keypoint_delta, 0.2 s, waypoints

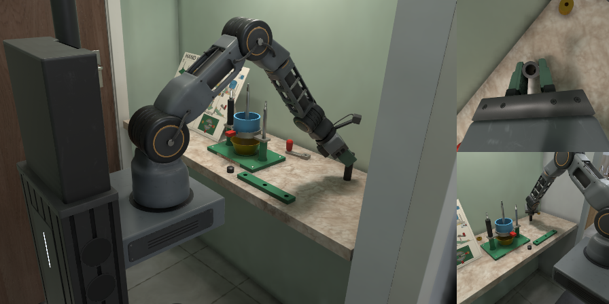R 381 518 1151, 72 70 0, 0 0 -100, 23. Base. Camera 591, 1 40 92, 100 -2 0

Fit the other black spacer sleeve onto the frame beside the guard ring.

R470470520500500478500500522 B500500500
